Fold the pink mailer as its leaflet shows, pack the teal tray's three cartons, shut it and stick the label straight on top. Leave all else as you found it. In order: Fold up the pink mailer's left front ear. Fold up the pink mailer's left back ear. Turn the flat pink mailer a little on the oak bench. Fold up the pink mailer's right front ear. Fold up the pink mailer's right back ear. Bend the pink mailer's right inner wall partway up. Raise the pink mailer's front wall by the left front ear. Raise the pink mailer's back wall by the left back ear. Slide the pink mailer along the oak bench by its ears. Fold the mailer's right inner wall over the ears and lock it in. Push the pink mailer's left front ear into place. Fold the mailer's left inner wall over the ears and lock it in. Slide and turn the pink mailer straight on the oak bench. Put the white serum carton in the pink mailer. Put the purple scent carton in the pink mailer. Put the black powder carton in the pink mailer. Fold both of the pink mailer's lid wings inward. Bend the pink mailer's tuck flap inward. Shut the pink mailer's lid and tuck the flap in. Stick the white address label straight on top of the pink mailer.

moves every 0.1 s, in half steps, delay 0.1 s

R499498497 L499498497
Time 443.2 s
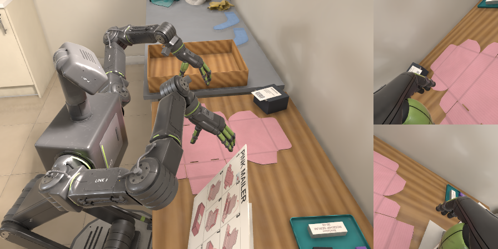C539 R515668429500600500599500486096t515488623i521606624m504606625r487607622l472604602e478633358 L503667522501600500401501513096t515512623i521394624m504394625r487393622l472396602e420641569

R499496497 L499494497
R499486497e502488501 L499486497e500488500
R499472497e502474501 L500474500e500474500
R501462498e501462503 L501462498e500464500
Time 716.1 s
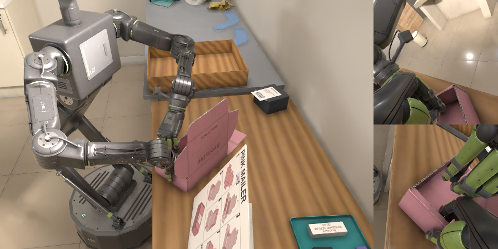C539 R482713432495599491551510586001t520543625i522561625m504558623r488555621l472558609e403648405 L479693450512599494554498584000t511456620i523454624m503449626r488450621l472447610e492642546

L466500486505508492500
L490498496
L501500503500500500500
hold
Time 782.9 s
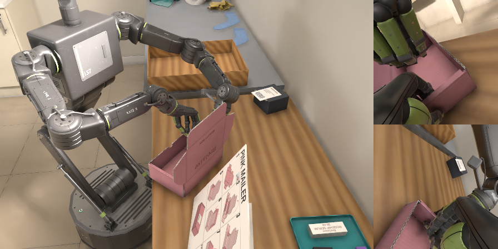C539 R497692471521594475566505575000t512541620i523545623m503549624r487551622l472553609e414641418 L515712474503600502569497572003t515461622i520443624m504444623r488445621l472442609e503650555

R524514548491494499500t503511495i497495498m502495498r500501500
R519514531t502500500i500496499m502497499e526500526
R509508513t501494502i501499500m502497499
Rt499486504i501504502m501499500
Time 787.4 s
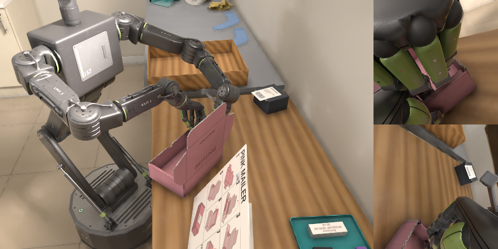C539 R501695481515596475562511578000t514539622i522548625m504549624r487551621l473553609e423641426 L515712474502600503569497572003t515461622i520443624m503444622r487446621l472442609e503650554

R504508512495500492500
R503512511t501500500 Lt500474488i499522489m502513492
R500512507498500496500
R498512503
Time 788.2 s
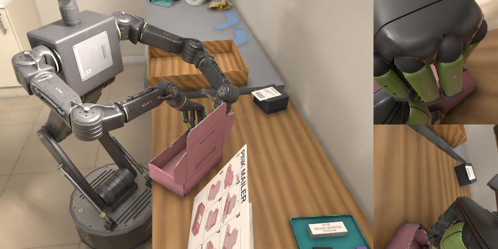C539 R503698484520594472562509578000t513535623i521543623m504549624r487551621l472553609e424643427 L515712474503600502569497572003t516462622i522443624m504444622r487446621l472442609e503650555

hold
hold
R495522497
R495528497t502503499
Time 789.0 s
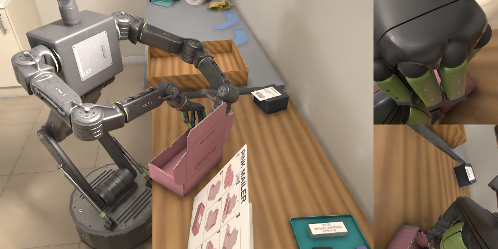C539 R503699484521594473562509578000t512532623i520539621m504549624r487551621l473552609e424644428 L515712474503600502569497572003t515461622i521443625m503444622r487445621l472442609e502650554

R491534492
Rt502504499
Ri502511504
Lt501479491i500518491m502511494r501505498
Rt502504499 Lt500492497i500507497m501504498r500502499
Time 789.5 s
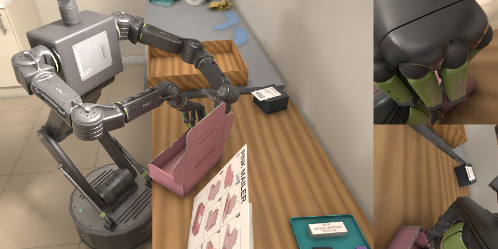C539 R503699484521594473562509578000t511532623i520538621m504549624r487551621l473552609e424644428 L515712474502600502569497572003t515461622i521443625m503444622r487445621l472442609e502650554

Rt502504499 Lt500501500i499499500m500499500r500499500l500499500
Ri503512505 Lt499503500i498497500m499497500r500497500l500497500
Rt502504499i503513505 Lt500504500i499496500m499496500r500495500l500495500
Lt500503500
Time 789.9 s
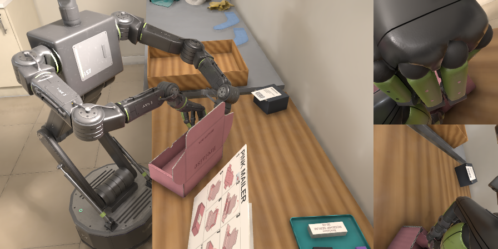C539 R503699484521594473562509578000t511532623i520538621m504549624r487551621l473552609e424645428 L515713474502600502569497572008t515464622i521440625m503441623r487443621l472440609e502650554

Rt502503500
Lt500501500i500499500
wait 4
L498496499
Rt502503499 L500482496496498502500t499501500
L501462491493496507500
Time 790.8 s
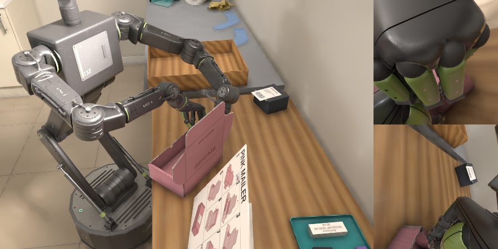C539 R503700484521594472562509578000t511531623i520537620m504549624r487551621l473553609e424644428 L515713475503600503569496572014t515467622i520437625m502439623r487440622l472437609e502650555

L503448492493496507500
L504444493r500495500l500495500e507470507
Ri504514505 L507444493501500498500t501502501i500499500m501498501
L508450491502500497500t501503502i500498501m501497502
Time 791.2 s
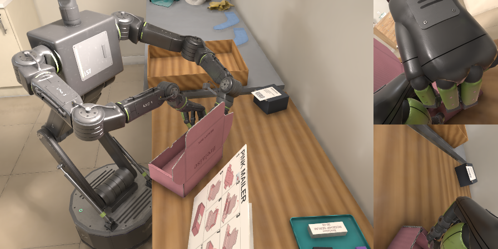C539 R503700484521594472562509578000t511531623i520537620m504549624r487551621l472553609e424644428 L516703473498600498567502574014t514468622i520437625m502439623r487438622l472436609e504647556

L504470493502500497500t501503502m501497502l501499500
L502488497t500502501i501499500m501498501
Lr501499500
Lm500499500
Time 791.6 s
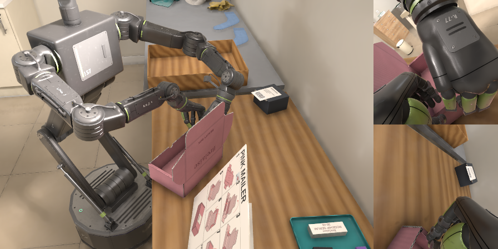C539 R504700484521594472562509578000t511531623i520537620m504549624r487551621l472553609e424644428 L518696472500600500568500574020t515471624i521435625m504436625r487435622l472432609e504643555

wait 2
L497500498
Ri504515505 L496500495
Rt501502499i504515505
Ri504515505
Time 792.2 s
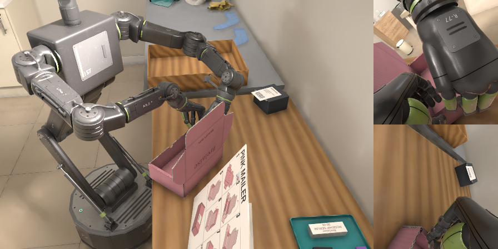C539 R504700484521594472562509578000t511531623i520537620m504549624r487551621l472553609e424644428 L517696472500600500568500574021t515471624i521435625m504435625r488434622l473432609e504643554

Ri504515505
Ri504515505
Ri504515505 L500498500502498497500t500496500i500504500m500504500r500505500l500505500
Ri504515505 L503496499504494490500
Ri504515505 L504494500506492487500t500496500i500504500m500504500r500505500l500505500
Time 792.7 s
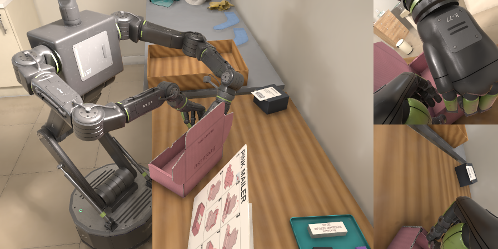C539 R503700484521594472562509578000t510531622i520537620m504549624r487551621l472553609e424644428 L518696472501600500567499574020t515470624i521436625m504436625r488435622l473434609e504642554

Ri504515505 Lt500496500i500504500m500504500r500505500l500505500
Ri504515505 Lt500496500i500504500m500504500r500505500l500505500
Ri504515505 Lt500496500i500504500m500504500r500505500l500505500
Ri504515505 Lt500496500i500504500m500505500r500505500l500505500
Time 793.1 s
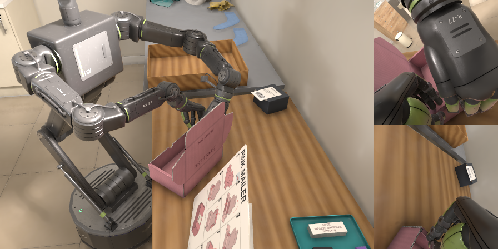C539 R503700484521594472562509578000t510531622i520537620m504549624r487551621l472553609e424644428 L519696472507600503564493576009t515465624i521441625m504441625r488442622l472441609e505641555

Ri504515505 Lt500496500i500504500m500505500r500505500l500505500
Ri504515505 Lt500496500i500504500m500505500r500504500
Ri504515505 Lt500496500i500505500m500504500
Ri504515505 Lt500499500i500501500m501500500
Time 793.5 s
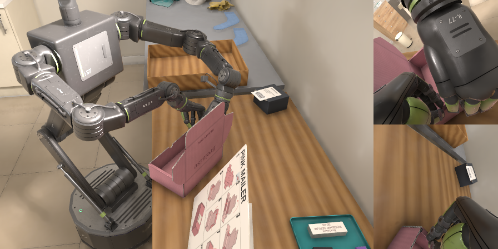C539 R503700484521594472562509578000t510531622i520537620m504549624r487551621l472553609e424644428 L519696472507600503564493576000t515460624i521446625m504447625r488448622l472447609e505641555

Ri504515505 Lt500493498i499504499m501502500
Ri504515505 Lt501489496i499506498m500503499
Ri504515505
Ri504515505 Lt501497499i500503499m500501499
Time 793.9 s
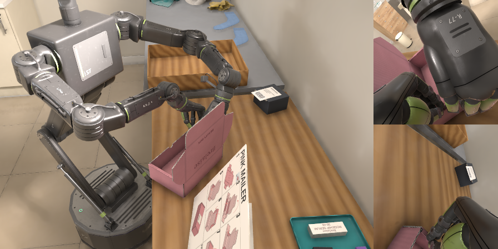C539 R503700484521594472562509578000t510531622i520537620m504549624r487551621l472553609e424644428 L519696472507600503564493576000t515457624i521448626m504450625r488449622l472447609e505641555

Ri504515505 L499500497
Ri504515505 L498508496
Ri504515505 L496514495m500501500
Ri504515505 L497514498
Ri504515505 L498512499
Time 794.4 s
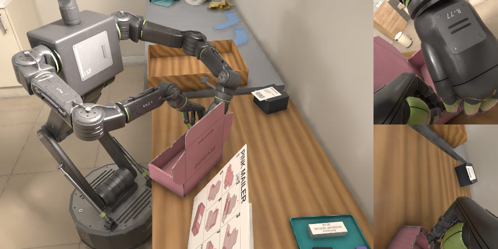C539 R503700484521594472562509578000t510531622i520537620m504549624r487551621l472553609e424644428 L518698472507600503564493576000t515458624i521448626m504450625r488449622l472447609e505642555

Ri504515505 L498512499
Ri504515505 L498516499501500498500
Ri504515505
Ri504515505 Lt501495498
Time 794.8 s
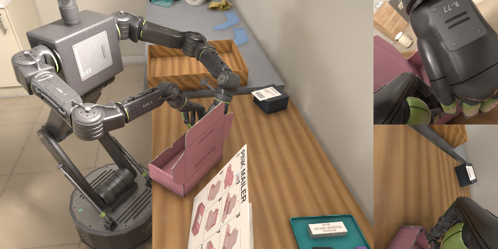C539 R503699484521594472562509578000t510531622i520538621m504549624r487551621l472553609e424644428 L518699471507600502564494576000t515459624i521449625m504452624r488449622l472447609e504643554

Ri504515505 Lt501490497i499504499m500500501
Ri504515505 L501514503t501488496i499505498
R491532492i504515505 L501516503503500499500
R489534491i504515505 L502520504504500498500
R489536491i504515505 L502524504508500495500
Ri504515505 L502528504510500495500
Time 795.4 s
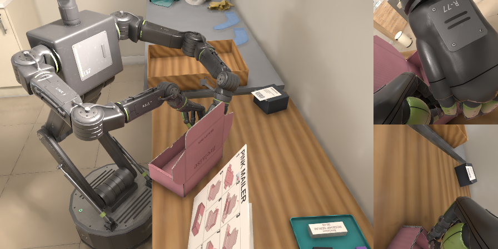C539 R503699484521594472562509578000t510531622i520538621m504549624r487551621l472553609e424645428 L518699471508600503564492576000t514458624i521450625m504452623r488449622l472447609e504643554

Ri504515505 L504532505510500495500
Ri504515505 L505534508509500494500t502488496m500500501
Ri504515505 L506536509508500495500t502490497i500503499r500504500l500503500
Ri504515505 Lt501492498i500502500m500498502l500504500
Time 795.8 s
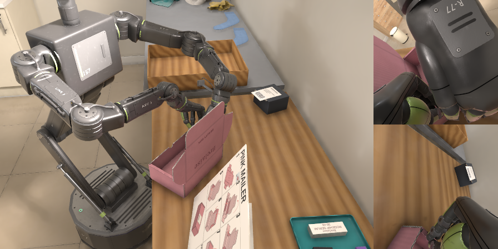C539 R503699484521594472562509578000t510531622i520538621m504549624r487551621l472553609e424645428 L518699471513599507564486576000t514459624i521450625m504453623r488449622l472447609e504642552

Ri504515505
Ri504515505 Lt501491497i500502499m500498502r500497500l501497500
Ri504515505 Lt501490497i500503499
R491536492500500504500i504515505 Lt502488496i499503498l500497500
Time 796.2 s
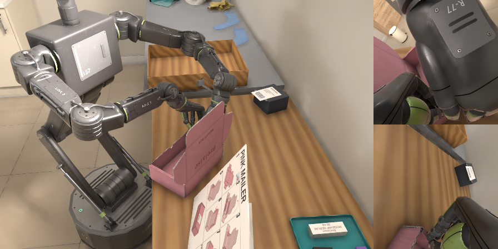C539 R503700484521594472562509578000t510531622i520537620m504549624r487551621l472553609e424645428 L518699471513599508564486576000t514459625i521451625m505453623r488451622l473449609e504641552

Ri504515505 Lt502487495i499505498m500499501
Ri504515505 L506532509
R493536493i504515505 L506522509501500503500m500500501r500504500l500504500
Ri504515505 L506512509497500508500
L506502506495500508500m500500501r500500499l500499500
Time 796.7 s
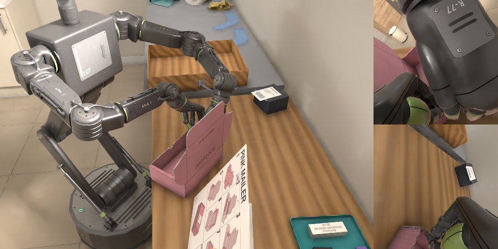C539 R503700484521594472562509578000t510531622i520537620m504549624r487551621l472553609e424645428 L518699471513599507564486576000t515458624i521450625m505453623r488450622l472448609e504642552

L502494504495500508500
Rt502503500 L498484503491502514500r500497500
Ri505517506 L494482501492502516500
Rt502503500i505517506 L496488500t502489496
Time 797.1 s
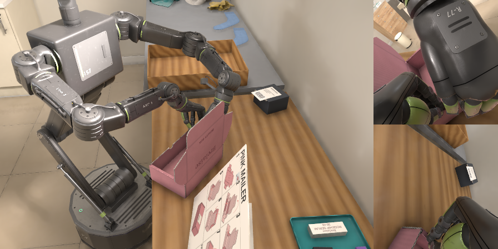C539 R503700484521594473562509578000t510530623i519536619m504549624r487551621l472553609e424645428 L518697472505600502565496576000t515457624i521449626m504451624r488450621l472447609e504643554

Ri505517506 L497496498498500503500
Ri505517506
Ri505517506
Ri505517506 Lt501490497i499505498m500500499r500499500l500499500
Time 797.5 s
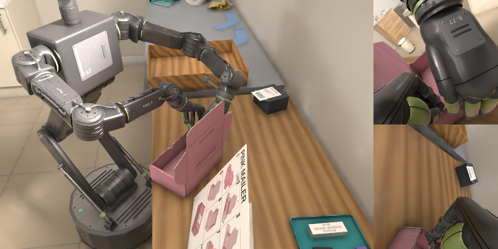C539 R503700484521594472562509578000t510530623i519536619m504549624r487551621l472553609e424645428 L517696472500600500565500576000t515457624i521449626m504451625r488449622l472447609e504644555

Ri505517506 Lt501501499i500495500m499493501r499492501l499493501
Ri505517506 Lt500515500i500486501m499481502r499483501l499487501
Ri505517506 Lt500521501i500486500m500480501r500481500l500485500
Ri505517506 Lt500518501i500485500r501488499
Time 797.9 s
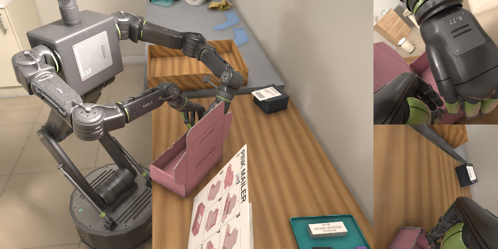C539 R503700484521594472562509578000t510530623i519536619m504549624r487551621l472553609e424645428 L517696472500600500565500576010t515464624i521440626m503438626r487437623l471437610e504644555

Ri505518506 Lr501494499l501492499
Ri505518506 Lm500498500l501495499
Ri505518506
Ri505518506
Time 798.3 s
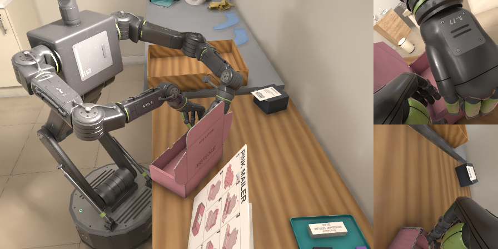C539 R503700484521594472562509578000t510530623i519536619m504549624r487551621l472553609e424645428 L517696472500600500565500576034t515478624i521429626m504429625r488428621l472427609e504644555

Ri505518506
Ri505518506
Ri505518506
Ri505518506
Ri505518506
Rt501502499i505518506
Ri505518506
Ri505518506
Ri505518506
Ri505518506 L498504499
Ri505518506 L498518499e499502497
Ri505518506 L501532498
Ri505518506 L501538498
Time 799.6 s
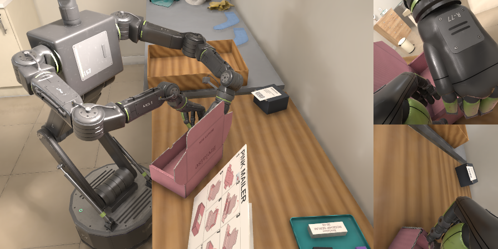C539 R503700484521594472562509578000t509530622i519536619m504549624r487551621l472553609e424645428 L517698472500600500565500576034t515478624i521429626m504429625r488428621l472427609e504644555

Ri505518506 L498538499
Ri505518506 L498534499
Ri505518506 L498526499
Ri505518506 L498514499
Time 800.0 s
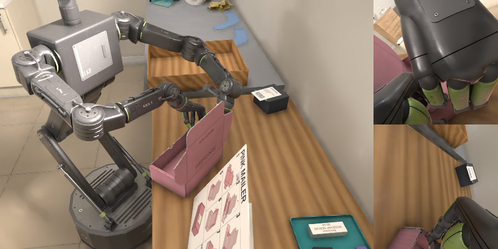C539 R503700484521594472562509578000t509530622i519536619m504549624r487551621l472553609e424645428 L517706472500600500565500576034t515478624i521429626m504429625r488428621l472427609e503648553

Ri505518506
Ri505518506
Ri505518506
R489530491i505518506
R489518491i505518506
R489506491i505518506
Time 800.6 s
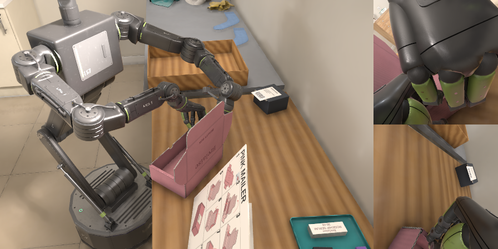C539 R503700484521594472562509578000t509530622i520536620m504549624r487551621l472553609e424645428 L517708472500600500565500576034t515478624i521429626m504429625r488428621l472427609e503649553

R493496493t502502500i505516505
R491484492t502505500i504512504e498484492
R487466487t502509498i502507501m501498499
R480458471503502499500t502509498i500502499
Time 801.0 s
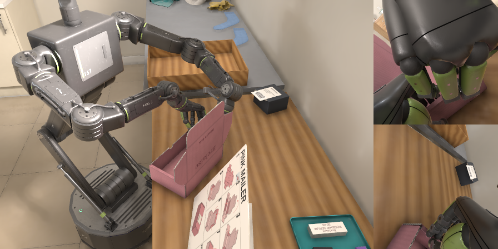C539 R502698483519594472562511578000t511533622i523546624m504549624r487551621l472553609e424642427 L518708471500600500565500576034t515478624i521429626m504429625r488428621l472427609e503649553

R469464452509508501500t502507499i499499499
R459478434514514504500i499499500
R454488426518518505500t501497502i499501501m500501501
R455494429518520505500t500496502i500502501
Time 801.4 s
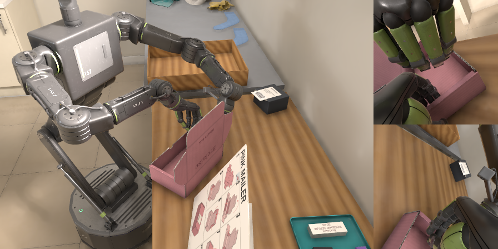C539 R496691473517596476566507575000t513539621i523548624m504549624r487551621l472553609e415640418 L518708472500600500565500576034t515478624i521429626m504429625r488428621l472427609e503649554

R464496442516516505500t500497501i500501500
R473496460512510503500t501502499i500499499m500499499
R486498482t502507498i499496499m500498499
Rt502507498i499496499m500498499
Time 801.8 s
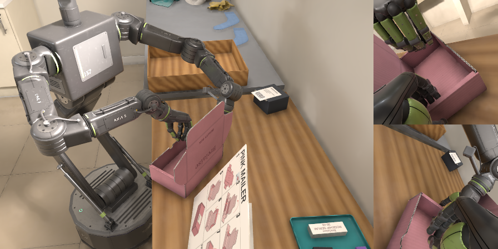C539 R488690461512598487574500567000t513537623i522549624m504549625r487551621l472553609e402641410 L517708471500600500565500576034t515478624i521429626m504429625r488428621l472427609e503649554

hold
Rt501499501i499500500m500501500
Rt501498501i500501500
R497498501500502500500 Lt500495500i500505500m500504500r500503500l500504500
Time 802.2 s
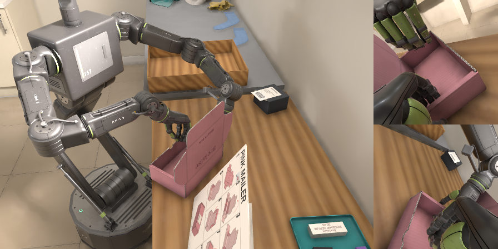C539 R488690460512598487575500567000t514539622i522548625m504549625r487551621l472553609e401641410 L518708471500600500565500576034t515478624i521429626m504429625r488428621l472427609e503649553

R478488501506508502500t500495501i500505501m500505501r500505501l499505501e485490490 L499500502500502500500t500494500i500507500m500505500r500505500l500506500
R453476499513516501500t500486502i501517503m499518502r499516501l498513502 L501504506500506500500t500494500i500507500m500505500
R433464493519524503500t500479501i500530501m500528501r500527501l499522501 Lt500495500i500507500m500505500r500505500l500505500
R421460490522528502500t501482501i499522500m500520500r501520500l501523499 Lt500496500i500507500m500505500r500505500l500505500
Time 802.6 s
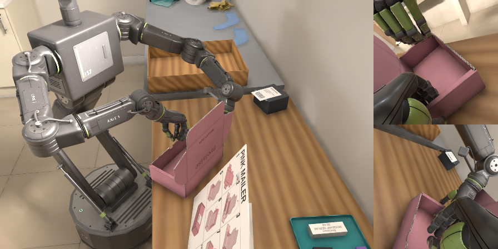C539 R483688460510599491579497562008t514532624i522555626m504556626r487557622l471558610e397640408 L518709472500600500567500574023t515473624i521435626m504433625r488432621l472432609e503649553

R416456480523526501500t501489500i499514498m500513499r501510499 Lt500496500i500507500m500505500r500505500l500505500
R413456466522526499500r500505499 Lt500496500i500507499m500506500r500505500l500505500
R413456455519524500500 Lt500496500i500508499m500506500r500505500l500505500
R414458448515522498500l500501500 Lt500495500i500505500m500506500r500505500l500505500
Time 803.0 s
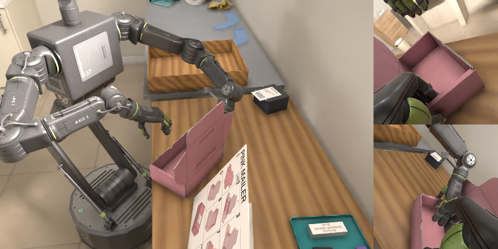C539 R465679456510599506590488543049t515515625i521578625m504578625r488577622l472581609e376638402 L518709472500600500567500574011t515468624i521443626m504440626r488438621l472438609e502649553

R416460445515520495500 Lt500500499i500501500m500506500r500505500l500505500
R418460443515520495500 Lm500506500r500505500l500505500
R418458443515520495500 Lt500493498i500506498m500500499r500509500l501507500
R418460443514520497500 Lt501487497i499508497m500499498
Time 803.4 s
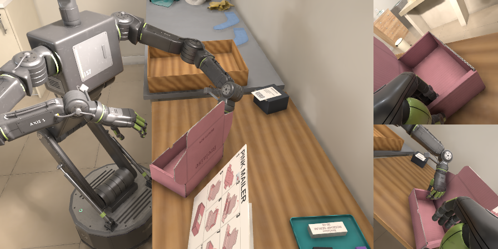C539 R447670444515598516595481526050t515514625i521579625m504579625r487580622l472582609e347632403 L518709472500600500567500574008t515469624i521445626m504447626r488445622l472444609e502649553

R418460443514520497500 L492498521500494500500t501484496i499509497m500500498
R420460447514520497500 L481498545500484500500m500502499
R429464455514516497500 L476500561500478500500r500504498l500501500e513496588
R444470465511512497500e441484548 L472500563500478500500t501487496e507490590
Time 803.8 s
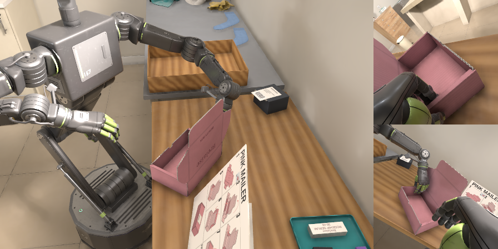C539 R429661432522595523597476509050t515514625i521579625m504579625r487580622l472582609e320624415 L516709476500600500563500578005t515466624i521446626m504446624r487449623l473450609e504649560

R466482479506508499500 L471500562500478500500
R488494493 L469498561500478500500
L468498562502476501500
L469500561499476502500
